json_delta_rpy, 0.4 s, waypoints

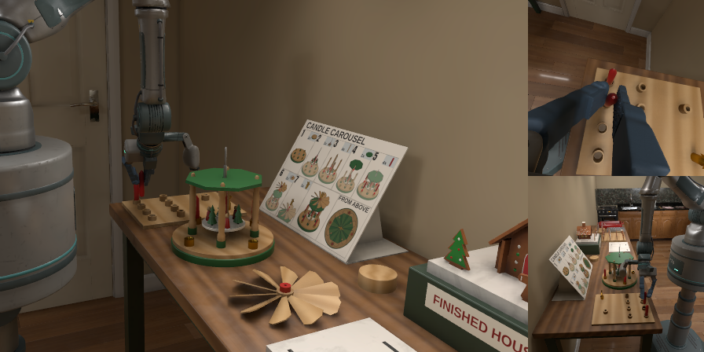R 463 204 85, 20 58 -79, 95 -32 1, 13. Base. Camera -234 -1080 481, 64 72 -25, 75 -66 5

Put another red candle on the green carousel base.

{"arm": {"position": {"x": -23.7, "y": -108.1, "z": 115.7}, "rotation": {"roll": 2.1, "pitch": 2.0, "yaw": -2.5}, "grip": 0.11}, "base": {"forward": 0.1, "left": 0.0, "turn_left": 0.0}}
